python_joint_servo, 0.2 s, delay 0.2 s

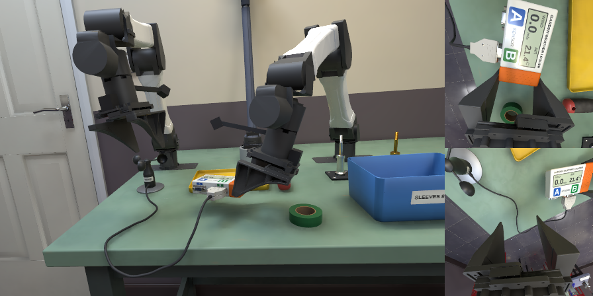R joints 4 19 76 81 82 19, 389 -236 151, 7 15 -99, 25 95 16, 66. L joints 33 37 76 56 75 104, 419 -37 56, 2 -33 -94, -94 33 -13, 66. Camera 945 -21 264, -97 -9 -22, -8 99 -7
right.servo_j([0.075, 0.334, 1.318, 1.411, 1.428, 0.339])
right.gripper.move(0.066)
left.servo_j([0.577, 0.647, 1.320, 0.971, 1.301, 1.818])
left.gripper.move(0.066)

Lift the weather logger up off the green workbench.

right.servo_j([0.131, 0.301, 1.300, 1.424, 1.338, 0.595])
right.gripper.move(0.061)
left.servo_j([0.573, 0.569, 1.329, 0.975, 1.314, 1.568])
left.gripper.move(0.061)
